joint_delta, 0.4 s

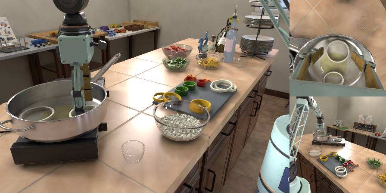R joints 51 37 81 0 62 -2, 569 -673 133, 0 0 -100, 75 66 0, 125. Torso joints 54. Base. Camera 1004 -106 493, -73 -53 -43, -59 81 0

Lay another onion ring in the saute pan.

R509457477495574541500 B500500500
